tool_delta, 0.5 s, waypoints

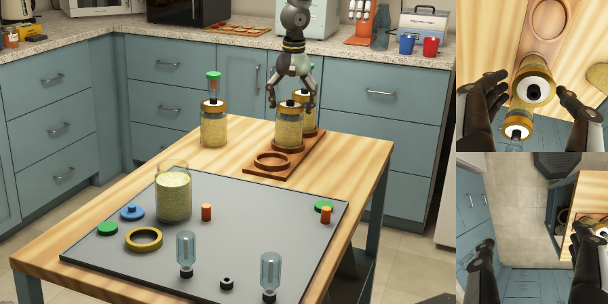R 431 283 1769, 0 100 0, -33 0 -94, 126, tips 0 -75 145, 23 74 147, 0 74 147, -23 74 147. L 178 474 1405, 2 100 1, -98 1 21, 81, tips 0 50 145, 23 -48 147, 0 -48 147, -23 -48 147. Base. Camera 615, 0 40 92, 100 -1 0

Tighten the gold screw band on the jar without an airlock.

R500500500500500500500 L497501499498499385501t500500500i500500500m500500500r500500500 B500500500
